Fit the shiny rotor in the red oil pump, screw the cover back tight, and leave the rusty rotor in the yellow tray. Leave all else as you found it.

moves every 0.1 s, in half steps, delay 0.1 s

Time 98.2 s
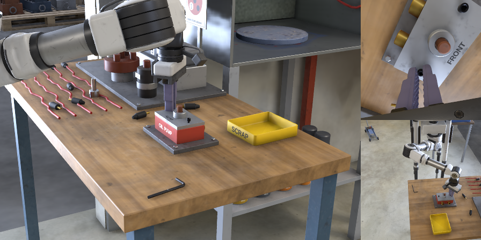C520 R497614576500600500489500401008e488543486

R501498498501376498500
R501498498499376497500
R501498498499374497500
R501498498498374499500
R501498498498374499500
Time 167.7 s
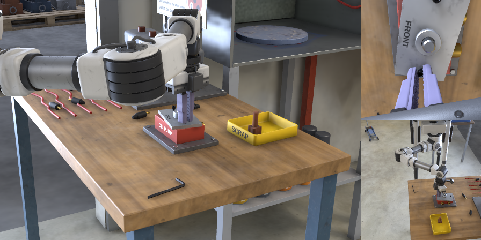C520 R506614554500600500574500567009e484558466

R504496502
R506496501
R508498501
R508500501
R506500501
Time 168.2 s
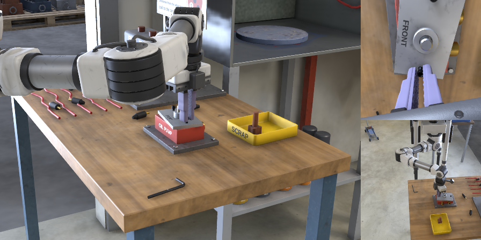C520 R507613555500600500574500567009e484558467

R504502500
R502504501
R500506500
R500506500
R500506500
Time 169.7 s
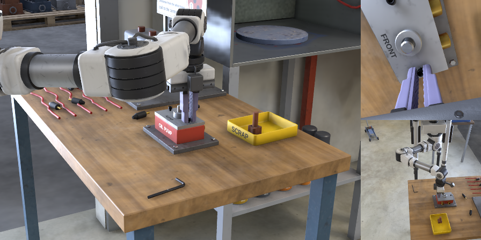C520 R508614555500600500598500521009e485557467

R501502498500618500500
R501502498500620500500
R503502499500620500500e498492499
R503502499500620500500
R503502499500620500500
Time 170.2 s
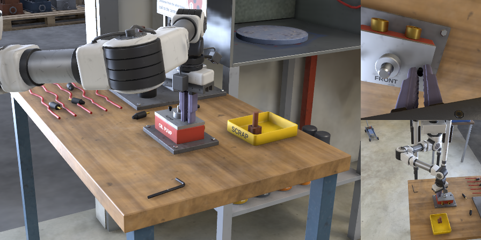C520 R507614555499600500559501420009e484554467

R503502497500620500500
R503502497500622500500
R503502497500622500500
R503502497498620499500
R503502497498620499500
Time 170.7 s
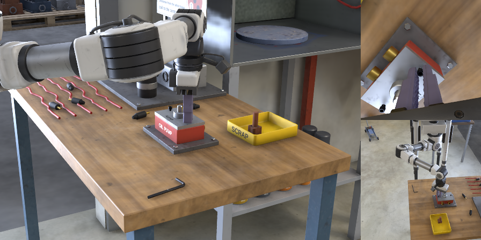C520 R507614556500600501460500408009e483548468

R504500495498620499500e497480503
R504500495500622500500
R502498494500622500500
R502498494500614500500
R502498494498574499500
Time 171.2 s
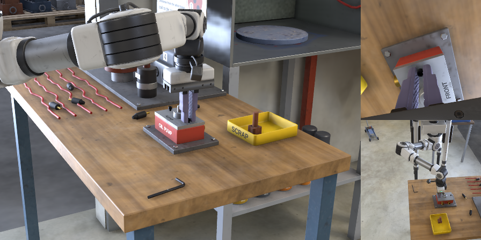C520 R508614556500600501402500478009e482543469

hold
hold
hold
R500500500500500500500
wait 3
R500500500
hold
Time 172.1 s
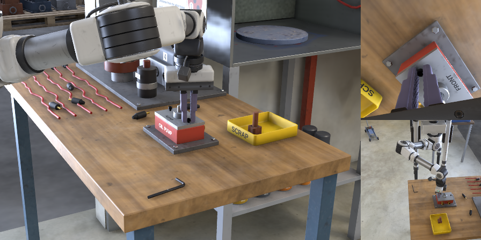C520 R508614556500600501400500491009e482542469

hold
hold
R500500500500500500515
hold
hold
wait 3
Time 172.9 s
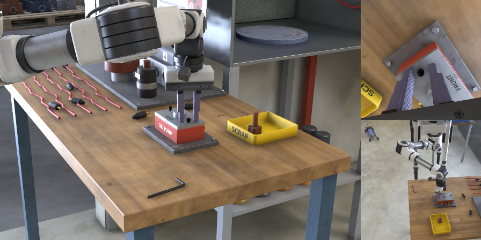C520 R508614556500600501400500491024e482542469

R500498500500496500500
R501492498498478499500
R501484494498456499500
R500478496498428499500
R499476497497408501500
R500474500498398499500
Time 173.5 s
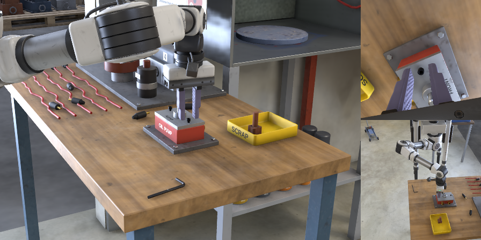C520 R508610555500600500411501455024e482542469

R499474502500396500500
R498476506500394500500
R495478511500394500500e508516508
R490484518498396499500e512520514
R488488523498396499500
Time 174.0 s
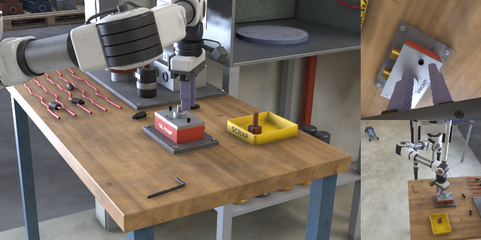C520 R507604557500600500491500400024e483546469

R486494529500396500500
R485498530500396500500
R482502532500396500500
R482500532498396499500
R481500533498396499500
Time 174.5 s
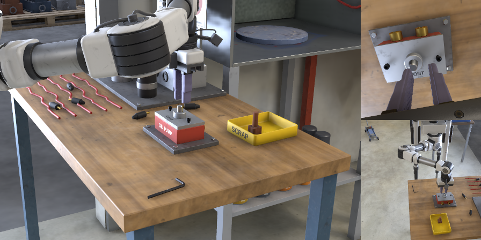C520 R503603564500600500568500426024e487550476

R483500534500396500500
R482500532500396500500
R483500530500396500500
R485502526500396500500
R488506523500396500500
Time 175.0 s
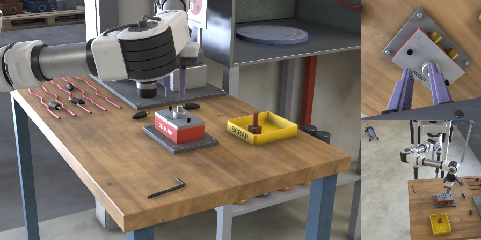C520 R499603572500600500600500510024e489553483

R493510517500396500500e507524518
R494512513500394500500e506526511
R497516507500394500500e504524506
R498518504499396497500e503522503
R497520501498396499500
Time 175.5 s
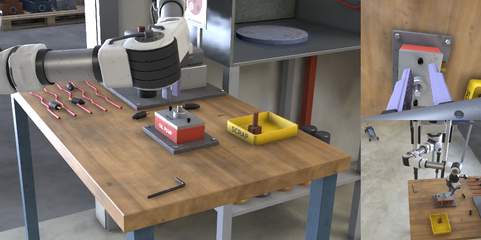C520 R497607576500600500544500590024e491559486

R499520502500396500500
R500520500500396500500
R500518500500396500500
R500514500498396499500
R500512500498396499500
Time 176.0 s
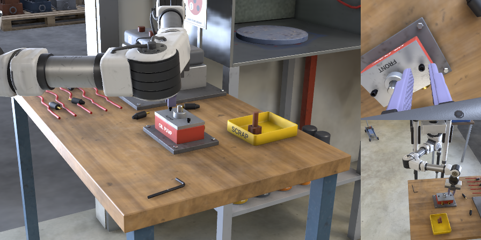C520 R497611576500600500455500589024e491563486

R500510500500396500500
R500508500500400500500
R500508500501418498500
R500506500501440498500
R500504500500468500500
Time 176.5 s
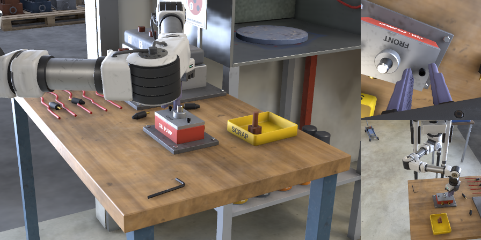C520 R496614576500600500407500537024e491565485

hold
hold
R500500500500500500476
hold
hold
hold
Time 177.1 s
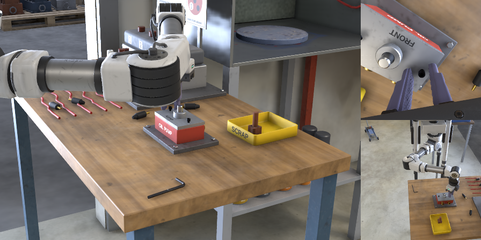C520 R497614576500600500404500528017e491565486

hold
R503500499
hold
R503500499498502499500
R502500501498504499500
R502500501500510500500
R502500501501518498500
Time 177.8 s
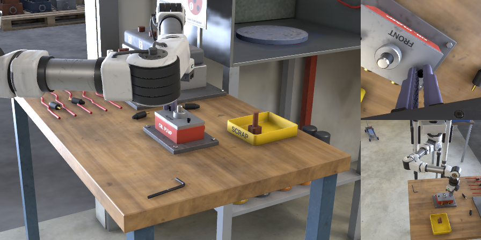C520 R496614576500600500404500529008e491565486

R502500501501540498500e500502500
R502500501500566500500
R502500501500592500500
R502500501500610500500
R502500501501622498500e500498500
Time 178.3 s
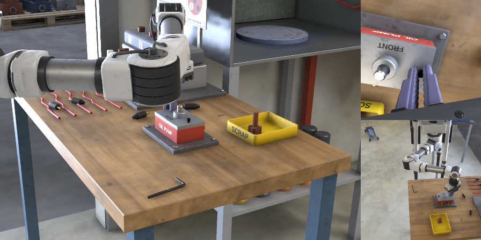C520 R496614576500600500432500574008e491565486

R502500501501626498500
R502500501502628501500
R502500501502628501500
R502500501502626501500
R503500499500626500500e500498500
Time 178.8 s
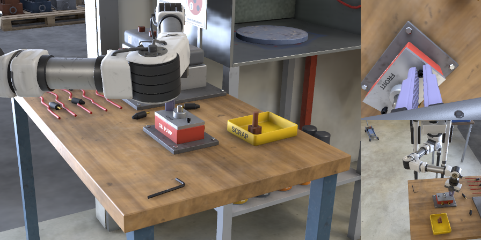C520 R496614576500600500545500589008e491563486

R503500499500626500500
R503500499500628500500
R501500498500628500500
R501500498500626500500
R501500498500626500500
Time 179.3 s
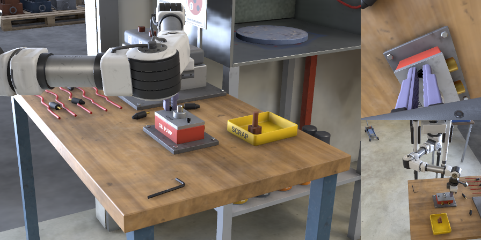C520 R496614576500600500599500511008e491562486

R501500498500626500500e499494497
R501500498500628500500
R501500498500626500500
R498500499500626500500
R498500499500626500500e500494500
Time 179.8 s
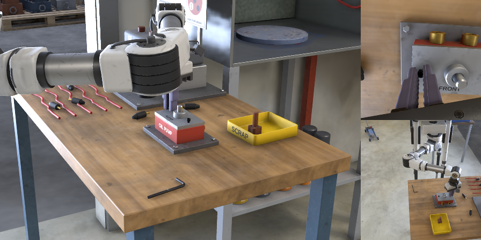C520 R497614576500600500554500416008e491559486

R498500499502624501500
R498500499502624501500
R498498499502624501500
R498498499501626503500
R497496501501626503500
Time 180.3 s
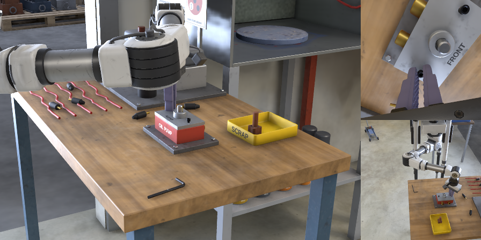C520 R497614576500600500440500420008e490556485

R499496502502624501500
R499496502500594500500e499492502
R499496502500548500500
hold
hold
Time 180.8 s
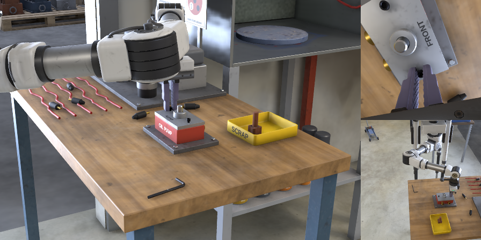C520 R496614576500600499404500473008e490555486

R500500500500500500500
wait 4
R499498502500496500510
R499496502502494501507
R499496502502486501500
R500498500500476500500
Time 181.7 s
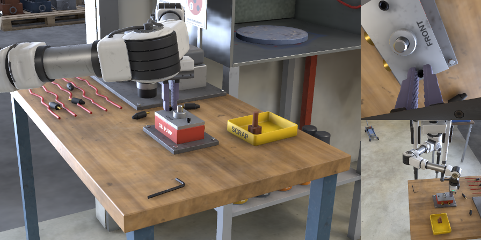C520 R496614576500600500404500470018e490555486

R501500498500450500500
R500500500500424500500
R500500500500400500500
R500500500498384499500
R500502500498376499500
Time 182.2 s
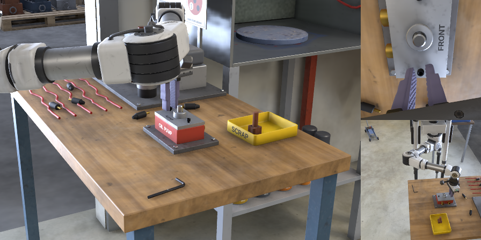C520 R496614576500600500439500421015e490556485

R500500500500374500500e502518501
R500500500500372500500
R501500498501372498500
R500500500501372498500
R500500500498374499500
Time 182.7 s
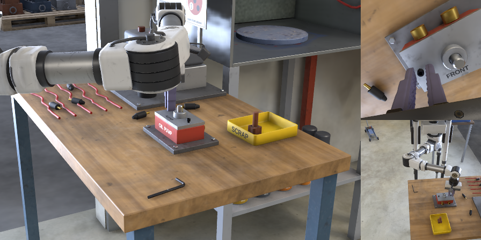C520 R496614576500600500545500411015e491560485

R500502500498374499500
R500502500498374499500e502516501
R500500500500372500500
R500500500500372500500
R500500500500372500500
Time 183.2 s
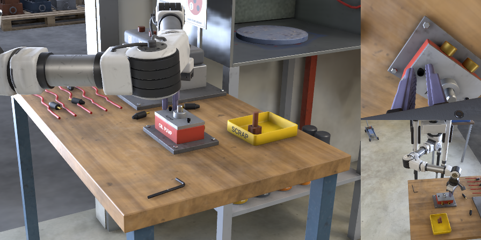C520 R496614576500600500600500501015e491563486

R500500500498374499500
R500500500498374499500
R500502500498372499500e501512503
R500502500500372500500
R500500500500374500500
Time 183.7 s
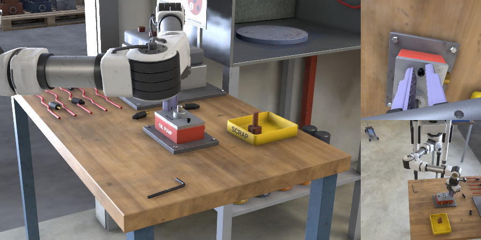C520 R496614576500600500542500591015e491565486

R502500501500374500500
R500500500498372499500
R500502500498372499500e500506500
R500500500498374499500
R500500500500374500500
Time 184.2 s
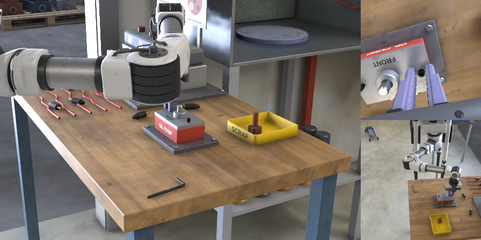C520 R496614576500600500437500578015e491566486

R500498500500380500500
R500500500500422500500
hold
R500500500500494500500
hold
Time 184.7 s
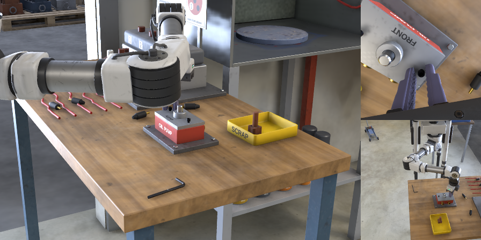C520 R496614576500600500402500521015e491566486

hold
R500500500500504500485
R500500500500506500500
R500500500500514500500
R502500501500524500500
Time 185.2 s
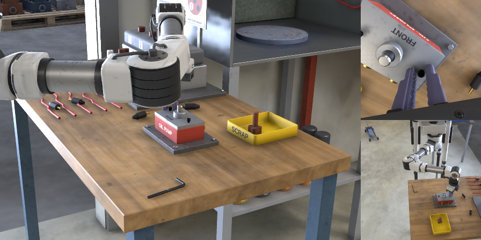C520 R496614576500600500403500525009e491566486

R502500501500550500500
R502500501500576500500e501504503
R502500501500600500500
R502500501500616500500
R502500501501626498500
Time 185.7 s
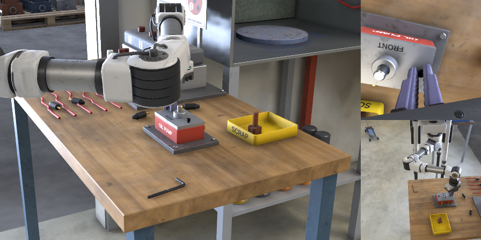C520 R496614576500600500433500574009e491566486

R502500501503628499500
R502500501502628501500
R503500499502628501500
R503502499500628500500e500500500
R503502499500628500500
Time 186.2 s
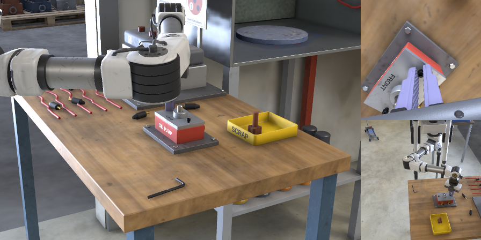C520 R496614576500600500538500593009e491564486

R503502499500628500500
R501502498500628500500
R501502498500628500500
R501502498500628500500e499494497
R501502498500628500500
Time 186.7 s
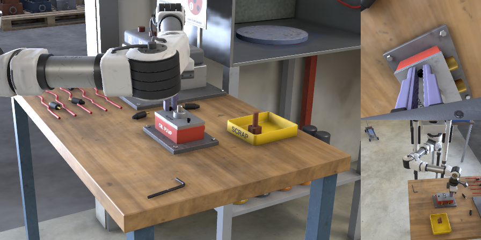C520 R496614576500600500600500506009e491562486

R501502498500628500500
R501502498500628500500e500494500
R501502498502628501500
R501502498502628501500
R500502500500628500500
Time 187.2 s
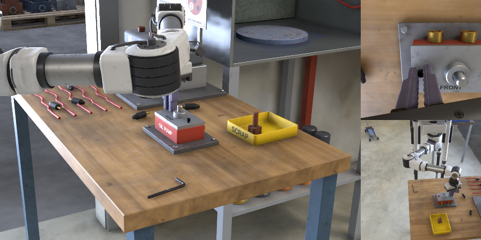C520 R496614576500600500549500413009e491560485

R500502500499626502500
R500502500500626500500e500496500
R500502500502628501500
R500502500502628501500
R500502500502626501500
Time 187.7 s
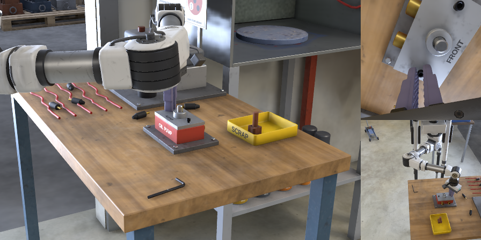C520 R496614576500600500442500418009e491558485

R500502500500618500500
R500502500500578500500
R500502500500532500500
hold
hold
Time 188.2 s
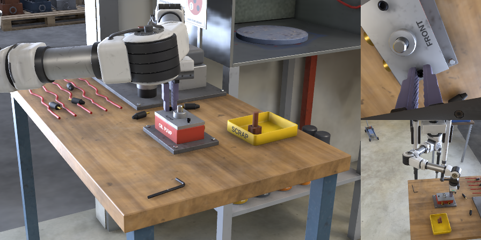C520 R496614576500600500404500473009e490556486

R500502500500498500510
R500502500500494500506
R500502500500486500500
R500502500500474500500
R500502500500450500500
R500498500500424500500
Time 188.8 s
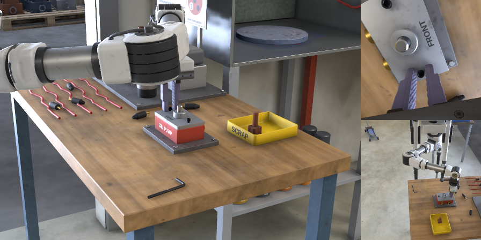C520 R496615576500600500408500461015e490556485

R500498500500398500500
R500500500500382500500e502518501
R502500501498374499500
R500500500498374499500
R500500500500374500500
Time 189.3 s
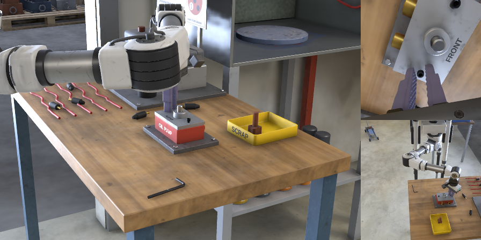C520 R497614576500600500479500402015e491559486

R500500500500372500500
R500500500500372500500
R499500502499372497500e501514498
R500500500501374498500
R500500500498374499500
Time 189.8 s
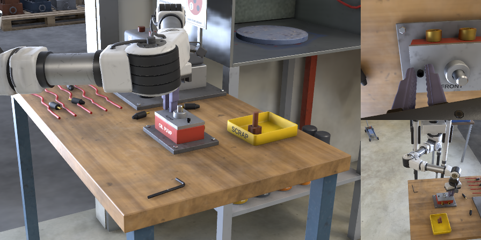C520 R496615576500600500585500448015e491562486

R500498500498374499500
R500500500498372499500
R500500500500372500500
R500500500500372500500
R500500500498374499500e501510503
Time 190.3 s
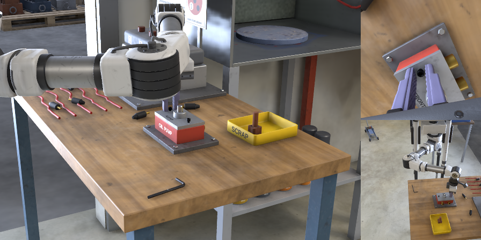C520 R496614576500600500584500554015e491563486

R500500500498374499500
R500500500498372499500
R500500500500372500500
R500500500500374500500
R500500500498374499500e501512503
